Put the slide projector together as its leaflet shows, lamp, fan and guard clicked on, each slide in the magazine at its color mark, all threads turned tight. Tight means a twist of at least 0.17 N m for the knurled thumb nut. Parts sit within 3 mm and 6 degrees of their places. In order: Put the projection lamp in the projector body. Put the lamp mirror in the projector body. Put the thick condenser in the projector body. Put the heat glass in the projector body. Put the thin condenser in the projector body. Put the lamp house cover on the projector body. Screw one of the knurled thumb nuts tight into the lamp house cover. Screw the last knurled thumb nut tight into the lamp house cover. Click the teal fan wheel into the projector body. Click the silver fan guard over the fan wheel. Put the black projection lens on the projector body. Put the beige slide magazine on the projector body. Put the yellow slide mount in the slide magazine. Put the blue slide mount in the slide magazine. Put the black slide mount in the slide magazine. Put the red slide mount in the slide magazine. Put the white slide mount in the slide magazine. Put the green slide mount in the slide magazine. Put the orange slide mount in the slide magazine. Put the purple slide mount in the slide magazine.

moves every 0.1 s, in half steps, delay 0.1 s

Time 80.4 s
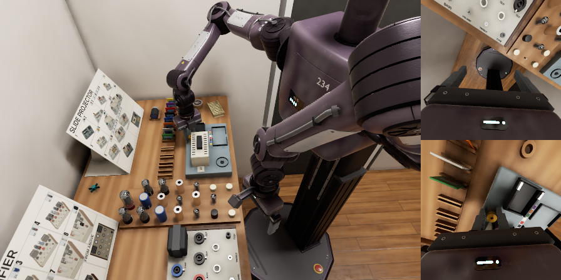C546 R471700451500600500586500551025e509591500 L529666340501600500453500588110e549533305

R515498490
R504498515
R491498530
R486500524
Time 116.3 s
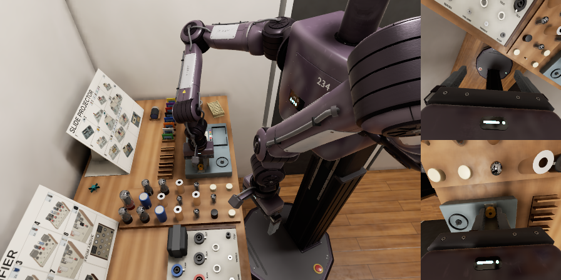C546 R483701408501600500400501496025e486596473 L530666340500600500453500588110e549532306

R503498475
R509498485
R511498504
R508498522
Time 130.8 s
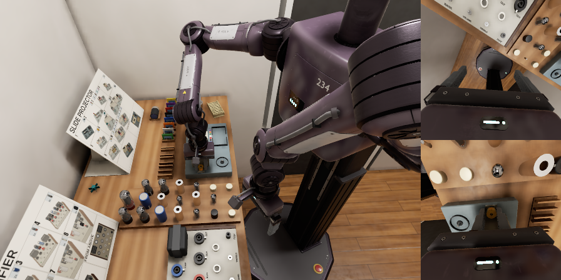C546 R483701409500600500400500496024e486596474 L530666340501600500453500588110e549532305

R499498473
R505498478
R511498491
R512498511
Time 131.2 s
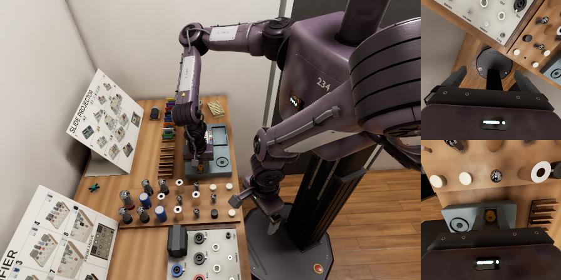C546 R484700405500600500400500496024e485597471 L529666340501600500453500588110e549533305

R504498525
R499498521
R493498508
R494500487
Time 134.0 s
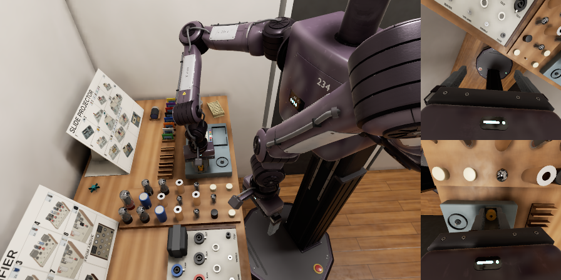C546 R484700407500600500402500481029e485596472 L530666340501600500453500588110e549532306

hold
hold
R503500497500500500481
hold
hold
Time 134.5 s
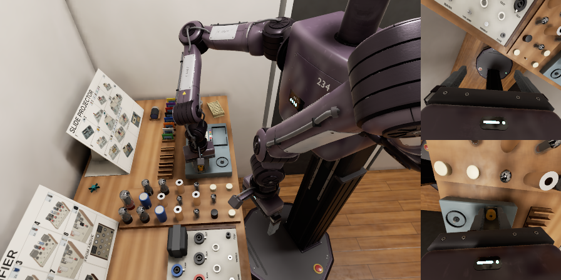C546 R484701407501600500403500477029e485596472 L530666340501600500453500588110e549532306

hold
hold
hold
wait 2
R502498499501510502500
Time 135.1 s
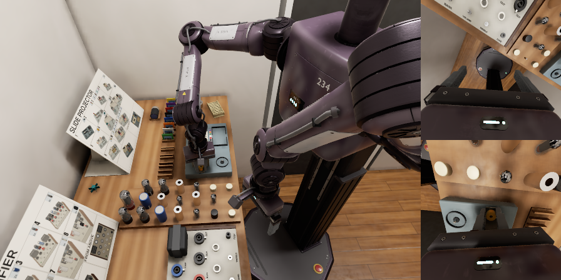C546 R484701407501600500403501477021e485596472 L530666340501600500453500588110e549532305

R500498500501522502500
R500498500500526500500
R500498500500526500500
R502498499500524500500
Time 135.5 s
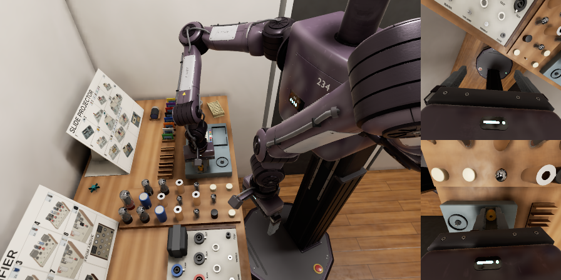C546 R484701407500600500400500492021e485597472 L530666340501600500453500588110e549532305

R502498499500524500500
R502498499500524500500
R502498499500524500500
R502498499500516500500
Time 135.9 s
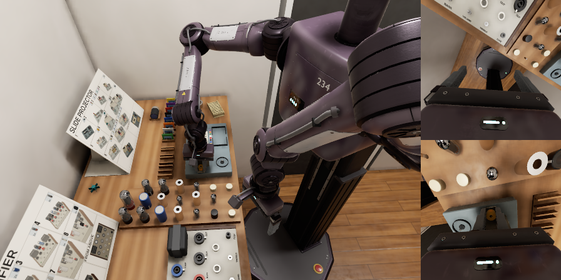C546 R484701407500600500401500510020e486597472 L529666340501600500453500588110e549532305

hold
hold
R502498499500500500510
R502498499500500500509
hold
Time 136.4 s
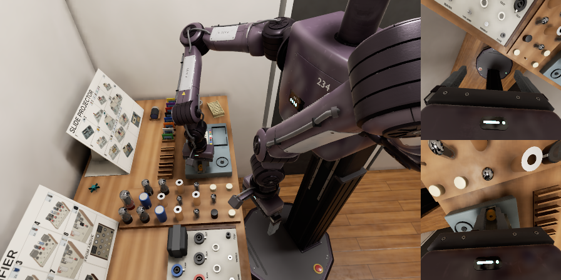C546 R484701407500600500401500515020e486598472 L530666340501600500453500588110e549532305

hold
hold
hold
R504498499500498500500
R504498499500486500500
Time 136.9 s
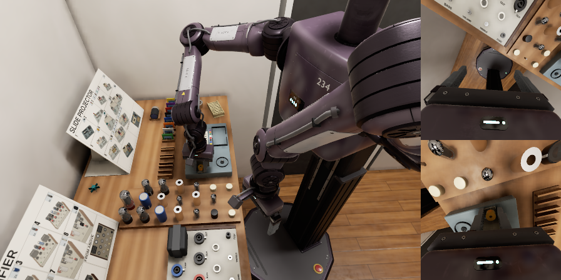C546 R484701407501600500401501514029e486598472 L530666340501600500453500588110e549532305

R504498499501474502500
R504498499500470500500
R503498500500468500500
R503500500500468500500
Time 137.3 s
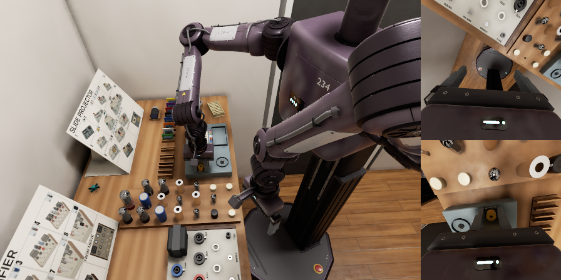C546 R484700407500600500400500492029e486597472 L530666340501600500453500588110e549532306

R504500499500470500500
R504498499500470500500e495492494
R504498499500470500500
R504498499500482500500
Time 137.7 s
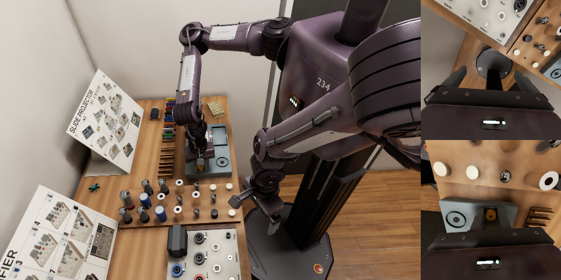C546 R484701407500600500405500469029e485596471 L530666340501600500453500588110e549532305

hold
R503498500
R503498500500500500481
hold
hold
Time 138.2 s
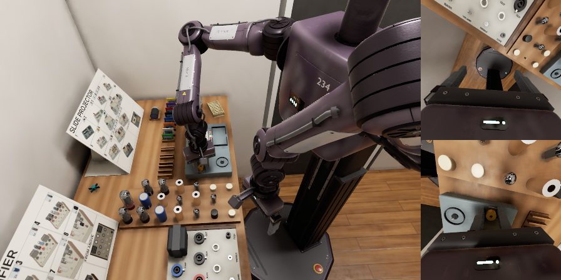C546 R484700407501600500406501467029e485596471 L530666340501600500453500588110e549532305

hold
hold
hold
R503498500501502502500
R502498499500514500500
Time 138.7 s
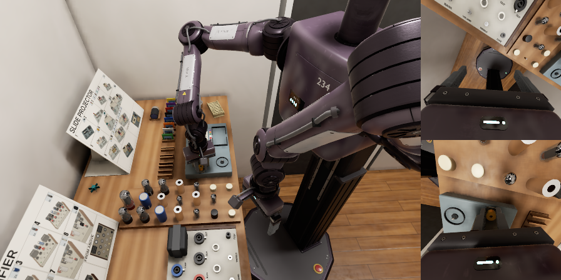C546 R484700407500600500406500467022e485596471 L530666340501600500453500588110e549532305

R500498500500526500500
R500498500500530500500
R500498500500532500500
R500498500500532500500
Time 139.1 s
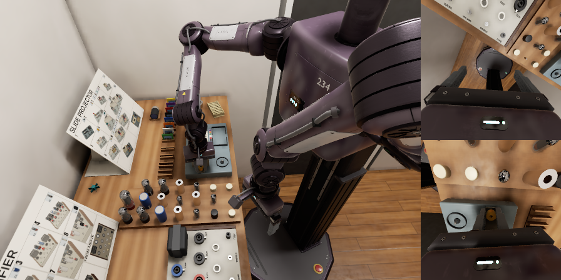C546 R484700407501600500401501487022e485596472 L530666340501600500453500588110e549532306

R500498500500532500500
R502498499501534502500
R502498499501534502500
R500498497500532500500
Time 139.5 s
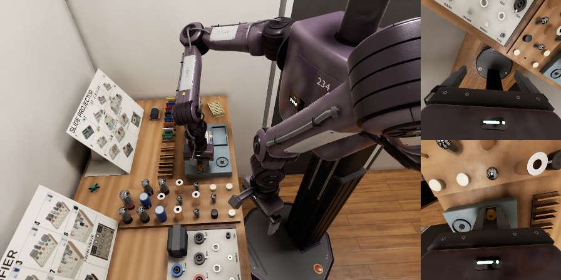C546 R484700407500600500401500514022e486597472 L529666340501600500453500588110e549532306

R500498500500528500500
R500498500500518500500
hold
hold
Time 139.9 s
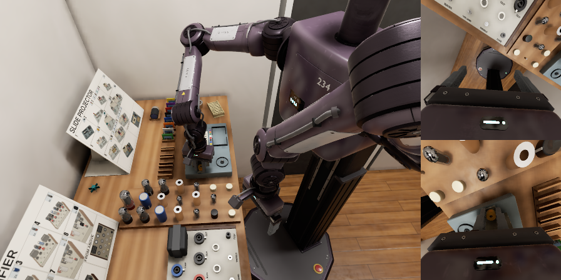C546 R483700407501600500403501526021e486598473 L530666340501600500453500588110e549532305

R502498499500498500510
R502498499500498500508
hold
hold
R503500500500496500500
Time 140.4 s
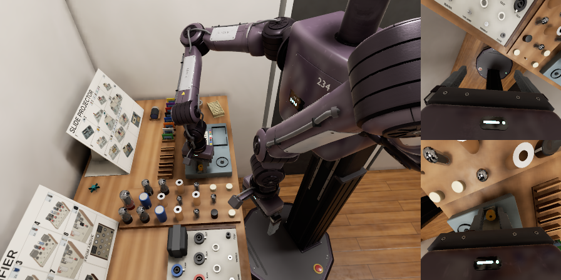C546 R483700406501600500403501525029e486598473 L529666340501600500453500588110e549532305

R506500501500484500500
R506498501500470500500
R504498499500462500500
R504498499500460500500e494490492
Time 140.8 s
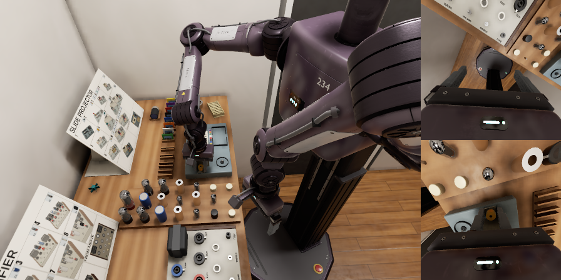C546 R484701407501600500400501505029e486598472 L530666340501600500453500588110e549532305

R504498499498462501500
R506498498498462501500
R504498499501462502500
R504498499501464502500
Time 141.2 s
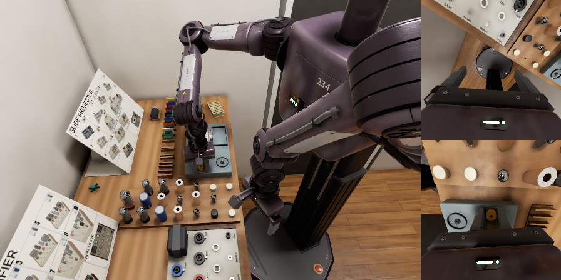C546 R484700407500600500403500476029e485596472 L530666340501600500453500588110e549532305

R503498500500478500500
hold
hold
R503500497500502500481
hold
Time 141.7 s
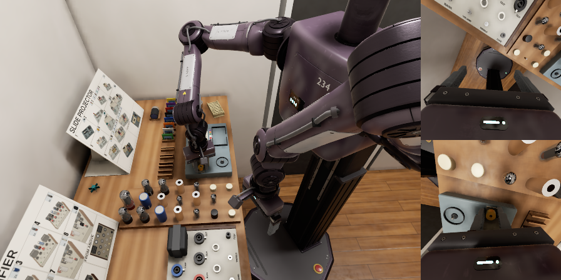C546 R484701407500600500406500467029e485596472 L530666340501600500453500588110e549532305

R503498500500500500500
R503498500
R503498500500502500500
R500498500500514500500
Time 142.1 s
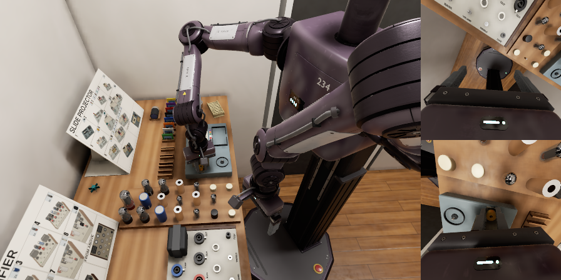C546 R484701407500600500406500466020e485596472 L530666340501600500453500588110e549532305

R500498500500526500500
R500498500500532500500
R500498500500534500500
R500498500500534500500
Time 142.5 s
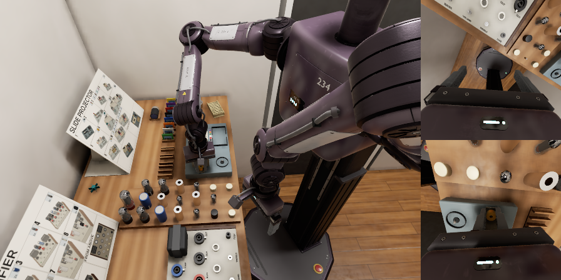C546 R484701406500600500401500483020e486597472 L530666340501600500453500588110e549532305

R500498500500534500500
R500498500501534502500
R500498503501534502500
R500498503500534500500
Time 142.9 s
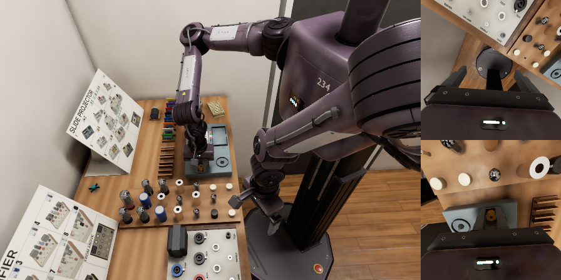C546 R484701406500600500400500507021e486598472 L530666340501600500453500588110e549532305

R501498504502532499500
R502498506503522500500
R502498506
hold
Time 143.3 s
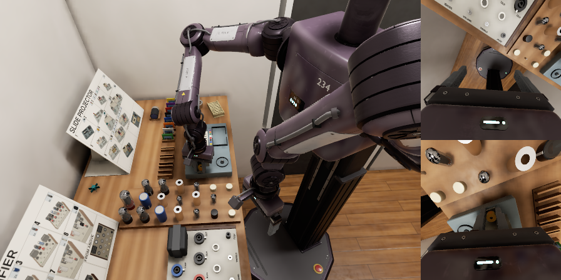C546 R483701406500600499403500525021e486598473 L530666340501600500453500588110e549532305

hold
R503498500500500500500
hold
hold
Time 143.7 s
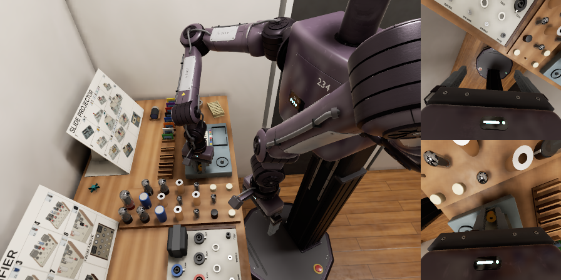C546 R483701406500600499404500526021e486598472 L530666340501600500453500588110e549532306

hold
R503498500500500500500
hold
hold
hold
R503498500500500500500
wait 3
R503498500500500500510
R503498500500500500507
hold
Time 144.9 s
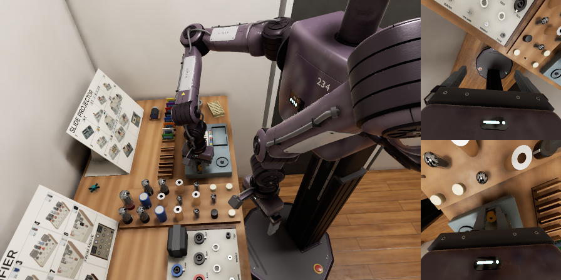C546 R483701406500600499404500527021e486598473 L530666340501600500453500588110e549532305

hold
hold
hold
hold
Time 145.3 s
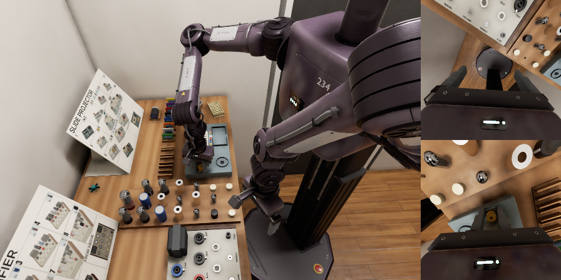C546 R483701406500600499404500527028e486598473 L530666340501600500453500588110e549532305

hold
R504488502501498502500
R504474505503496500500
R504452505502496499500
R503434500
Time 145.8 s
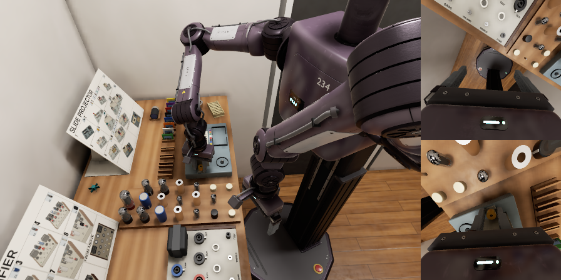C546 R483695407500600500403500525028e486596474 L529666340501600500453500588110e549532305

R503428500
R502430499e498464507
R502446499e496468498
R503468500e496474498
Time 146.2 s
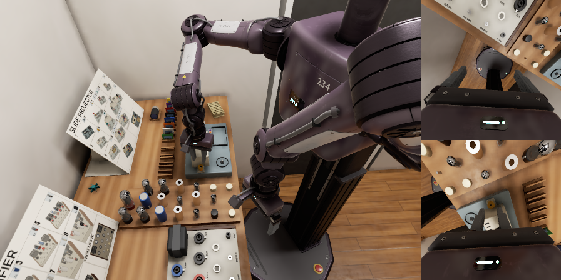C546 R483681406500600499403500525028e487589476 L530666340501600500453500588110e549532305

R503486500
R502494499
hold
hold
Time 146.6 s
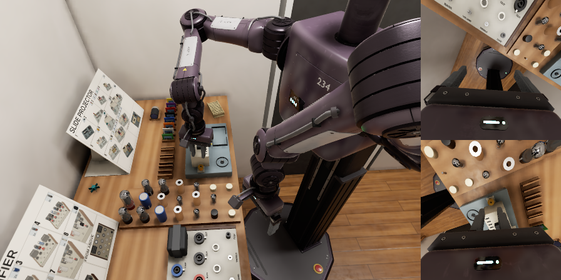C546 R483679407500600500403500525028e487587476 L530666340501600500453500588110e549532305

B500500503
B501498511
B502497523
B503495536
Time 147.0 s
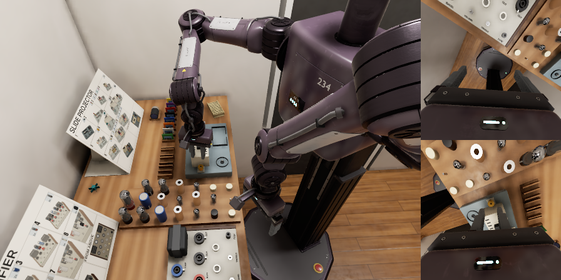C546 R482679402500600500402500520028e483587473 L531666338501600500449500586110e551532305

B504494547
B505493556
B506492563
B506491569
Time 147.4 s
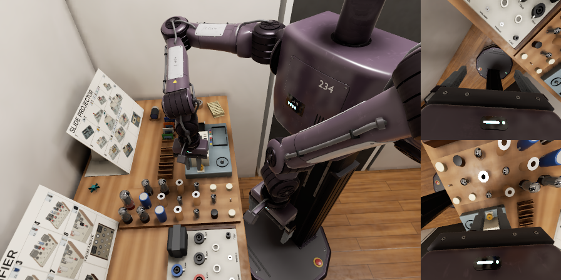C546 R479679387501600500400501505028e468587456 L537666331501600500436500577110e563532301

B506491573
B506491575
B507491574
B506491572
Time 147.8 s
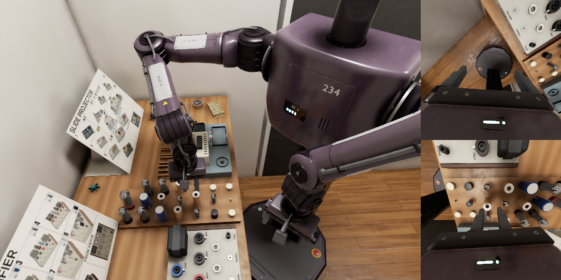C546 R479679365500600500402500482028e452587429 L548666324501600500420500560110e581532300

B506492567
B505493560
B505494551
B503494542
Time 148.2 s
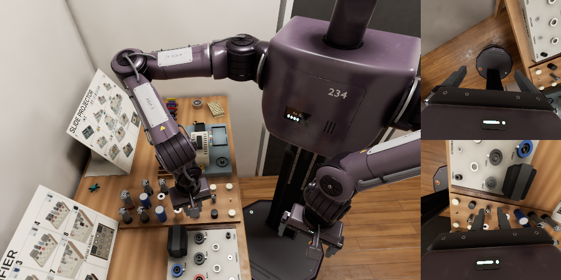C546 R483679345500600500407501462028e445587404 L560666319500600500410500543110e595532302

B502496531
B501498519
hold
hold
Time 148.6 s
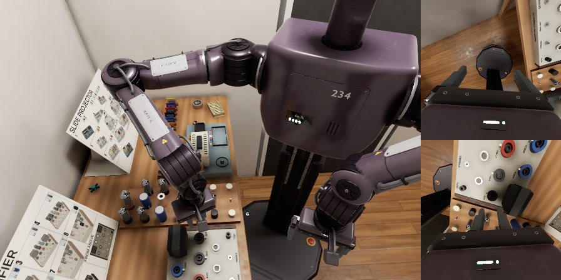C546 R485679340500600500409500458028e443587396 L563666318500600500408500538110e599532304

hold
hold
R501498502500500500532
R491498508e499488506
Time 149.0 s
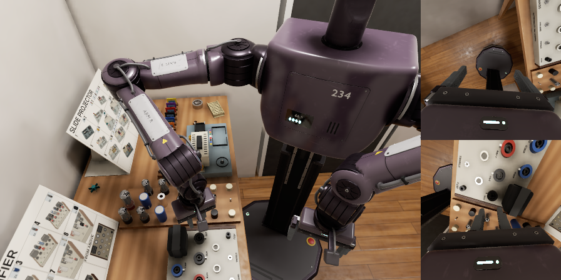C546 R484679341501600500409501458028e443587396 L562666318500600500408500538110e599532304

R474496516501502502500e497482518
R449494526501504502500e496484542
R428492538503504500500
R414492544504504502500
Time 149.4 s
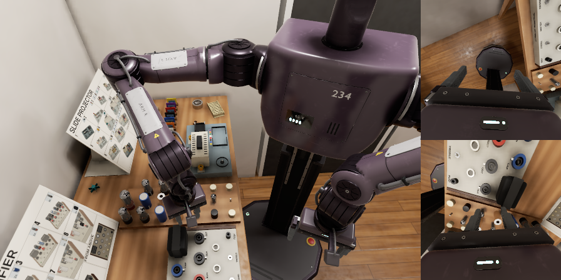C546 R471678347500600502408501460060e442584406 L562666318500600500408500539110e599532304

R408494546504506502500
R408492546504506502500
R408490546504504502500
R408490546504504502500
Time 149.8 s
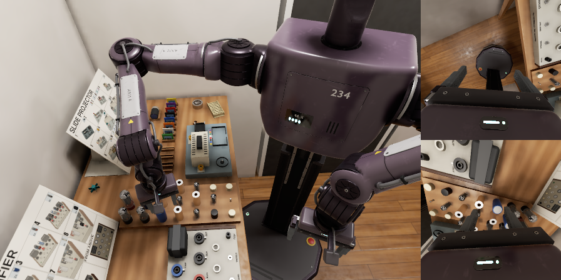C546 R452677356499600505407501464060e444584421 L562666318500600500408500538110e599532304

R411492546505506503500
R410492547505506503500
R408492546504506502500
R408492546504506502500
